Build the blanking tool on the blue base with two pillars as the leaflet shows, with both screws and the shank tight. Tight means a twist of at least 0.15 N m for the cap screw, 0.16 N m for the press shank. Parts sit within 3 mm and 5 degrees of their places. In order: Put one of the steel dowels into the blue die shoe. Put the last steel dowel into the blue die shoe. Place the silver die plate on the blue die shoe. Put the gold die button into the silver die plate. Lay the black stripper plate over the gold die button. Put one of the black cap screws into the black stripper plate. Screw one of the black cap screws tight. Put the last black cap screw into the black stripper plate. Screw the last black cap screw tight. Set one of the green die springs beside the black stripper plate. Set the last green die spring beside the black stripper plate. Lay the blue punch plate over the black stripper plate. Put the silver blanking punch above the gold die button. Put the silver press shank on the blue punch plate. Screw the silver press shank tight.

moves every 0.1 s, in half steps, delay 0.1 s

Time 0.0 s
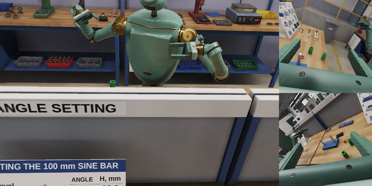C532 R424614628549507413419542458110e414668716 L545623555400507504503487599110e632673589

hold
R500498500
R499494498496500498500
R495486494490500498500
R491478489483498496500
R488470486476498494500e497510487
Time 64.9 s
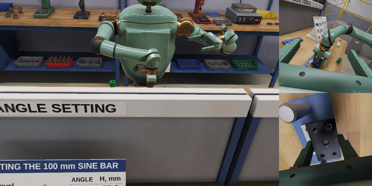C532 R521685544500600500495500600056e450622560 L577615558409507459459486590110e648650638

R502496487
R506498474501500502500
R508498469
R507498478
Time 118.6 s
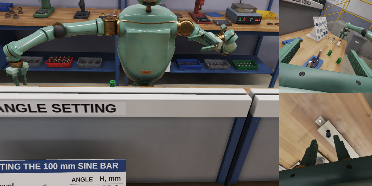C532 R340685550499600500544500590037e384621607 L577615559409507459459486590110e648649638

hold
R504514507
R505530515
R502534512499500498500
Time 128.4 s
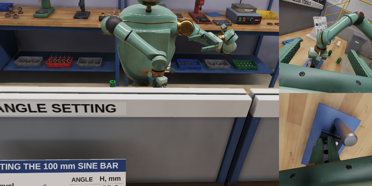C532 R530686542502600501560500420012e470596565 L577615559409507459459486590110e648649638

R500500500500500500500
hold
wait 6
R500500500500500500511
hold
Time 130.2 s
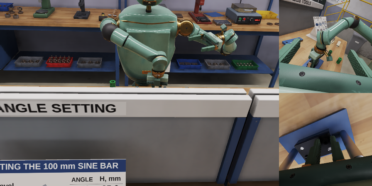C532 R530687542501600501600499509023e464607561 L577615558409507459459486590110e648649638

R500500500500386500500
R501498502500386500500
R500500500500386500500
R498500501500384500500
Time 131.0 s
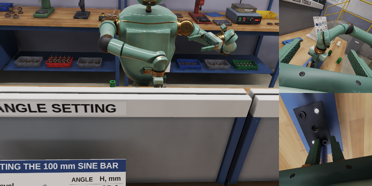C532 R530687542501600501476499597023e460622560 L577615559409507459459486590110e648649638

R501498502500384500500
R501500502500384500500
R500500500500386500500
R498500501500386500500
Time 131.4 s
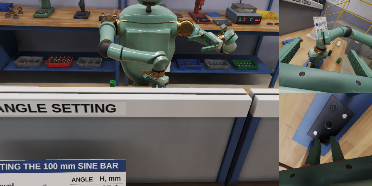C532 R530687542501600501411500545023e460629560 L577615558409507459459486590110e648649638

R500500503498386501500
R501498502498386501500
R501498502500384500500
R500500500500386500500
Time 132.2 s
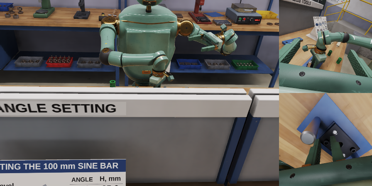C532 R530687542501600501469501405023e461641562 L577615558409507459459486590110e648649638

R500498503498460501500
R500500503500492500500
hold
hold
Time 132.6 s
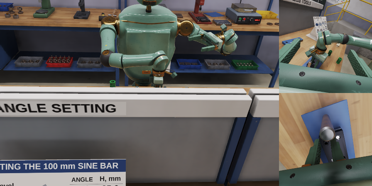C532 R530687542501600501497501400023e462642563 L577615558409507459459486590110e648649638

R497498500
R496498498500500500478
hold
R497500500
hold
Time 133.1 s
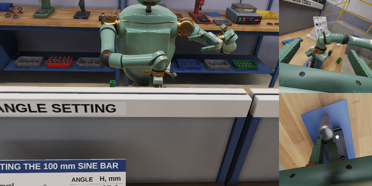C532 R530687542501600501497501400012e461642563 L577615559409507459459486590110e648649638

hold
R497500500500532500500
R497500500500580500500
R497500500500610500500
R497500500500620500500
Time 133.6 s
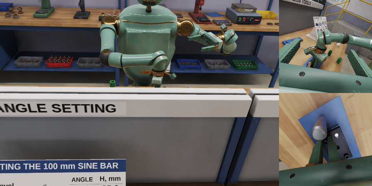C532 R530687542501600501460501408012e460638562 L577615559409507459459486590110e648649638

R497500500500622500500
R498500501500622500500
R497500503500622500500
R497500503500620500500
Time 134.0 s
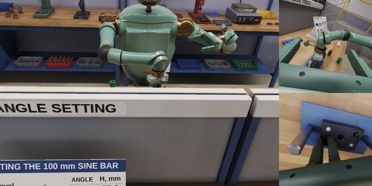C532 R530687542501600501403501475012e459632560 L577615559409507459459486590110e648649638

R498500501500620500500
R498500501500618500500
R498500501500620500500
R498500501500620500500
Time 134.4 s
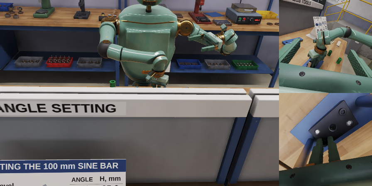C532 R530687542501600501420500560012e460624560 L577615559409507459459486590110e648649638

R498500501500618500500
R498500501499620498500
R498500501499620498500
R498500501500618500500
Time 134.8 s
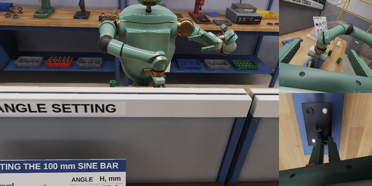C532 R530687542501600500497500600012e460617560 L577615559409507459459486590110e648649638

R499500498500620500500
R499500498500620500500
R499500498500620500500
R497500497500620500500
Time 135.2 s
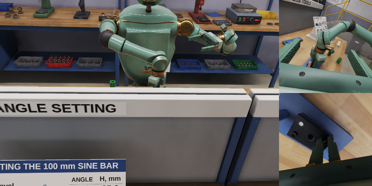C532 R530687542501600501576499565012e463610560 L577615559409507459459486590110e648649638

R496500498500622500500
R496500498498618501500
R495500497498618501500e520458512
R495500497498620501500
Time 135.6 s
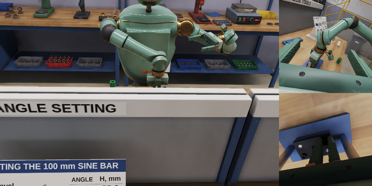C532 R530687542501600501598499481012e466602562 L577615559409507459459486590110e648649638

R495500497498588501500
R493500498498540501500
hold
hold
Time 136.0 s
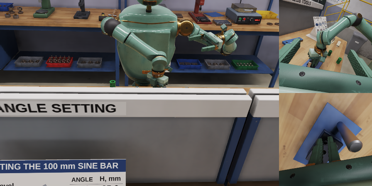C532 R530687542502600501575500434012e468599564 L577615559409507459459486590110e648649638

R498500501500500500500
hold
hold
hold
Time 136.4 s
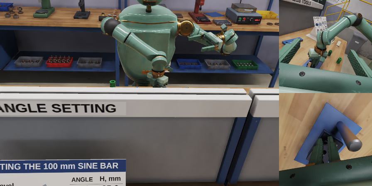C532 R530687542502600501575500434012e468599564 L577615558409507459459486590110e648649638

hold
R498498501500500500500
hold
hold
hold
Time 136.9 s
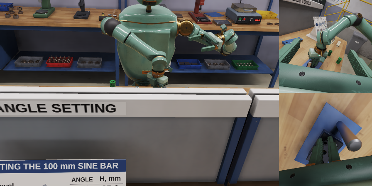C532 R530687542502600501574500433012e468599564 L577615558409507459459486590110e648649638

R498498501500498500510
hold
hold
R501500502
R500500500498482501500
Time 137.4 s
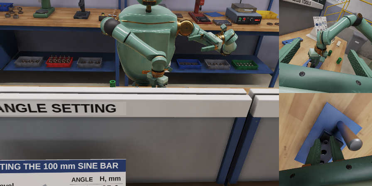C532 R530686542502600501575500434022e468599564 L577615558409507459459486590110e648649638

R497500500498436501500
R496502498498398501500
R497502500500384500500
R500500500500382500500
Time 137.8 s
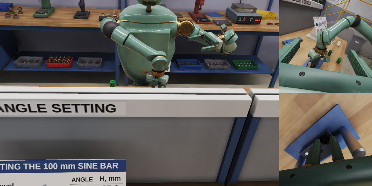C532 R530687542501600501598499481022e465605561 L577615558409507459459486590110e648649638

R500500500498382501500
R501500502498380501500
R501500502500380500500
R500500500501382502500e490528498
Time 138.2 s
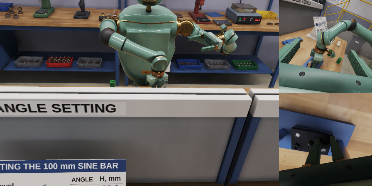C532 R530687542501600501576499565022e462614560 L577615559409507459459486590110e648649638

R500498500501380502500
R501498502500380500500
R500500503500380500500
R498500501500382500500
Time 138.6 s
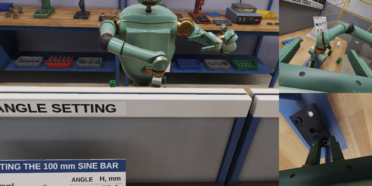C532 R530687542501600501496499600022e460620560 L577615559409507459459486590110e648649638

R500500500498380501500
R501500502498382501500
R501498502500382500500
R500498500500380500500
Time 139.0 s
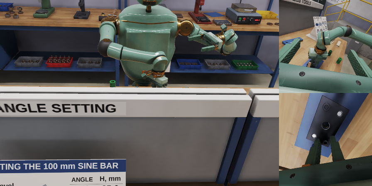C532 R530687542500600501419500559022e460628560 L577615558409507459459486590110e648649638

R500500500500382500500
R501500502500380500500
R501500502500380500500
R501500502498382501500
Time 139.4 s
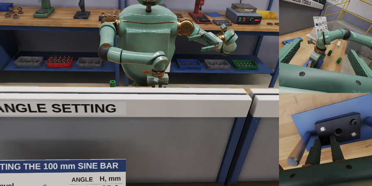C532 R530687542501600501403501474022e460634561 L577615558409507459459486590110e648649638

R498500501498382501500
R498498501500382500500
R500498500500380500500
R501500502500396500500
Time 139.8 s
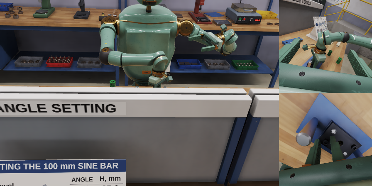C532 R530687542501600501459501409022e461640562 L577615558409507459459486590110e648649638

R501500502500440500500
hold
R498498501500498500500
hold
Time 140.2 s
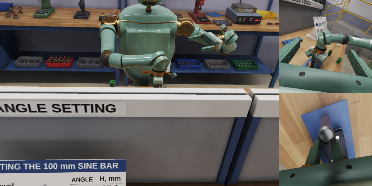C532 R530687542501600501497501400022e461642563 L577615558409507459459486590110e648649638

hold
R499500498
R497500500500500500478
hold
hold
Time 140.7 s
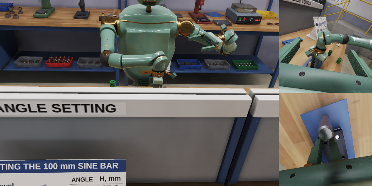C532 R530687542501600501497501400012e461642563 L577615558409507459459486590110e648649638

hold
R497498500500510500500
R497498500500550500500
R497500500500594500500
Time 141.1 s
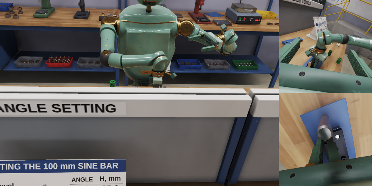C532 R530687542501600501481501402012e461641562 L577615559409507459459486590110e648649638

R497500500500616500500
R498500501500620500500
R498500501500620500500
R498500501500622500500
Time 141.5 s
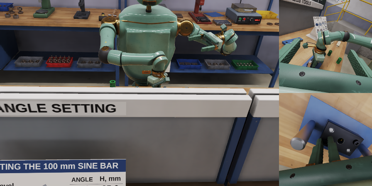C532 R530687542501600501412501452012e460635561 L577615558409507459459486590110e648649638

R498500501500620500500
R498500501500618500500
R498500501500620500500
R498500501500620500500
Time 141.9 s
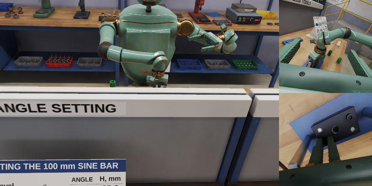C532 R530687542501600501408500539012e459628560 L577615558409507459459486590110e648649638

R498500501500620500500
R498500501500618500500
R498500501499618498500
R498500501499620498500
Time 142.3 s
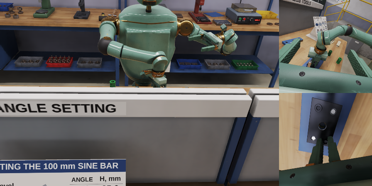C532 R530687542501600501473500596012e460621560 L577615559409507459459486590110e648649638

R497500500500618500500
R497500500500620500500
R497500500500620500500
R497500500500620500500
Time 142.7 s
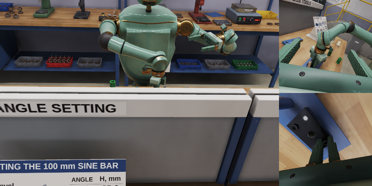C532 R530687542501600501558499581012e462614560 L577615559409507459459486590110e648649638

R497500500500620500500
R496500498500620500500
R496500498500620500500
R496500498500618500500
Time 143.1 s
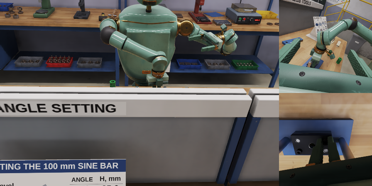C532 R530687542501600501600499505012e464606561 L577615559409507459459486590110e648649638

R494500500498620501500
R493500498498610501500e522458513
R493500498498568501500
R493498498498524501500
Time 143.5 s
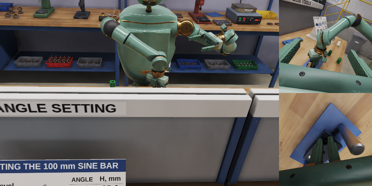C532 R530687542502600501577499436012e468599563 L577615559409507459459486590110e648650638

hold
hold
R498498501500500500500
hold
hold
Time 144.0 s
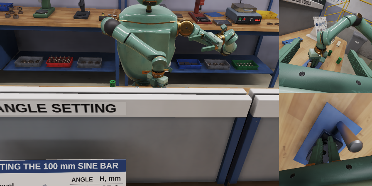C532 R530687542502600501575499434012e468599563 L577615558409507459459486590110e648649638

hold
R498498501500500500500
hold
hold
hold
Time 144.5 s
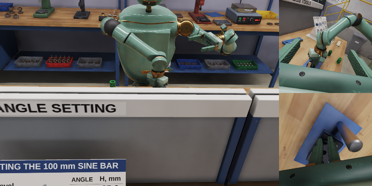C532 R530687542502600501575499433012e468599564 L577615558409507459459486590110e648649638

R498498501500500500500
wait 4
R498498501500500500510
hold
hold
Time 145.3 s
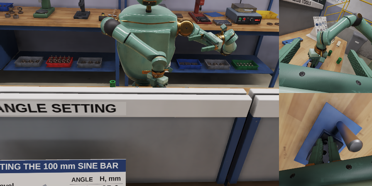C532 R530687542502600501574499433022e468599564 L577615558409507459459486590110e648649638

R501500502
R500500500498474501500
R497500500500426503500
R494500500500392503500
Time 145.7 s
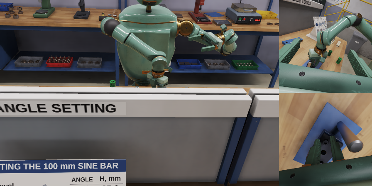C532 R530687542501600501584500445022e467601563 L577615559409507459459486590110e648649638

R497502500500382500500
R501502502500380500500
R501500502500380500500
R501498502500382500500
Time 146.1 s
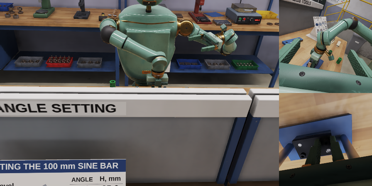C532 R530687542501600501595499531022e463610560 L577615558409507459459486590110e648649638

R500500500500382500500e493532495
R500500500500382500500
R501498502500380500500
R500498503498382501500
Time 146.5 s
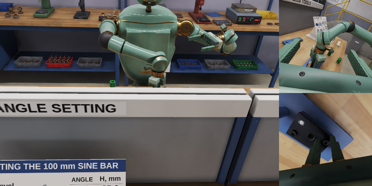C532 R530687542501600501536499593022e461617560 L577615558409507459459486590110e648649638

R498500501498380501500
R500500500500380500500
R501500502500382500500
R501500502498382501500
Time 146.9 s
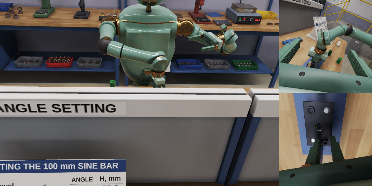C532 R530687542501600501450500586022e459625560 L577615558409507459459486590110e648649638

R501500502498380501500
R501498502500380500500
R500498500500380500500
R500500500498380501500
